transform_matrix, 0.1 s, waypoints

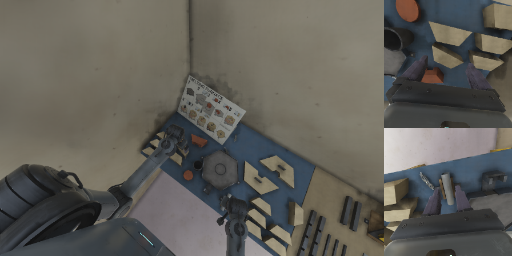R 278 -150 63, 0 0 -100, -1 100 0, 36. L 380 250 132, 1 0 -100, 0 100 0, 94. Base. Camera 209 35 972, 34 24 -91, 58 -81 0
right matrix: -1.000 -0.008 -0.002 0.278 -0.008 1.000 0.002 -0.150 0.002 0.002 -1.000 0.063; gripper: 0.036
left matrix: -1.000 -0.004 0.005 0.380 -0.004 1.000 0.000 0.250 -0.005 0.000 -1.000 0.132; gripper: 0.094
base: 0.000 0.000 0.000

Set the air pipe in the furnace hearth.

right matrix: -1.000 0.000 0.000 0.277 0.000 1.000 0.000 -0.150 0.000 0.000 -1.000 0.055
left matrix: -1.000 -0.003 0.008 0.380 -0.003 1.000 0.003 0.250 -0.008 0.003 -1.000 0.132
